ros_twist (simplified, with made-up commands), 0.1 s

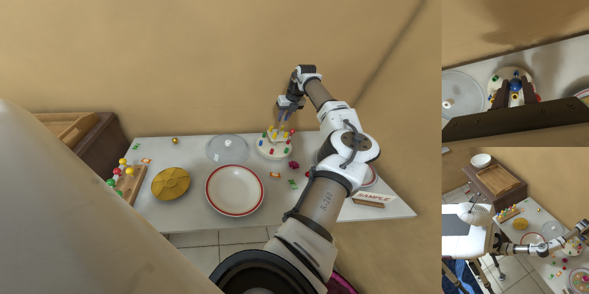R 935 140 925, 15 11 -98, 60 -80 0, 25. Base. Head 34 44. Camera 238 46 1332, 60 40 -69, 56 -83 0

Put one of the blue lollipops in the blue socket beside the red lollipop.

twist: {linear: {x: 0.009, y: 0.005, z: -0.013}, angular: {x: 0.00, y: 0.00, z: 0.00}}
gripper: {position: 0.021}
cmd_vel: {linear: {x: 0.000, y: 0.000}, angular: {z: 0.00}}
head: {pan: 0.00, tilt: 0.00}
